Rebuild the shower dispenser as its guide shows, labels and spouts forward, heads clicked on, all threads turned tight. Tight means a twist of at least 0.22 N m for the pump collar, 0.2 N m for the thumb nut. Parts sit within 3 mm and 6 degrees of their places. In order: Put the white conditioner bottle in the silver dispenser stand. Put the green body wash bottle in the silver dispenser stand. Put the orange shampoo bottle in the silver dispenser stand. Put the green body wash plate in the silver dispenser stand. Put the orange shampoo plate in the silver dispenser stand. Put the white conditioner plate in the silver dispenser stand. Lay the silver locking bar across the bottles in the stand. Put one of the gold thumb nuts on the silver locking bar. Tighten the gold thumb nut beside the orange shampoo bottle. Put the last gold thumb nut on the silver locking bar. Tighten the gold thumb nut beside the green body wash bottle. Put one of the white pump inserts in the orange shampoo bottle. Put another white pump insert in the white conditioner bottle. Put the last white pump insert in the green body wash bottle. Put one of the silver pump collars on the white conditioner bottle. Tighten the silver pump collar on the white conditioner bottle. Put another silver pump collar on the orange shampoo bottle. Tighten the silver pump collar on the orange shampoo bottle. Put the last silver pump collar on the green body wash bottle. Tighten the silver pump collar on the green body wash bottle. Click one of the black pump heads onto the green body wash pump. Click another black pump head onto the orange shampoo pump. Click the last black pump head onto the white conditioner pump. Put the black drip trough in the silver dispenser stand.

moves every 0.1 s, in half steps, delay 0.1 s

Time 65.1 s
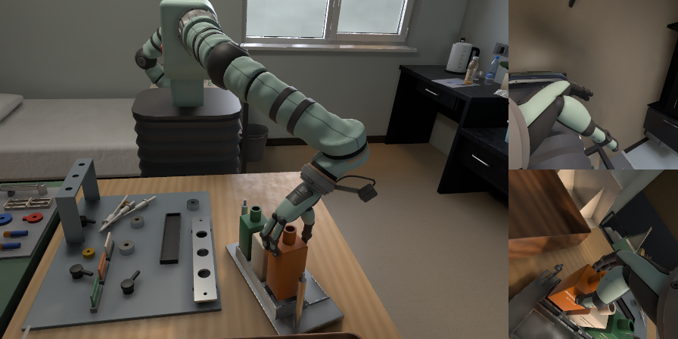C528 R521607376500600500410500456047t513509604i518568605m503569605e489543436 L479665631589510456497404473081t513510603i518411604m503410605e388586644

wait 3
R499498503
R499500503498498501500
R499500503t500521497
R499500503500500500500
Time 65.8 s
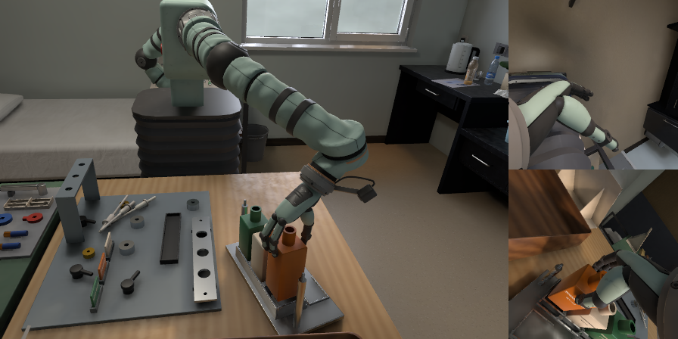C528 R520608376500600499411499455047t513509604i518568605m503569605e489543436 L479665630589510456497404473081t513510603i518411604m503410605e388586644

R501500502
R501500502
R502500503
R500502504
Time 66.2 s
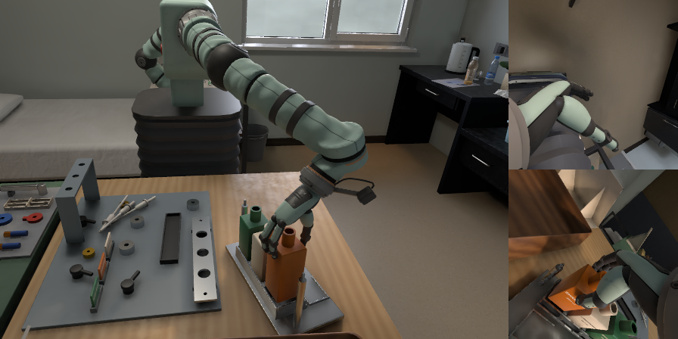C528 R520609376500600500411500455047t512509604i518568605m503569605e489543436 L479665630589510456497404473081t513510603i518411604m503410605e388586644

R499504503
R499508503
R502510503
R502514503
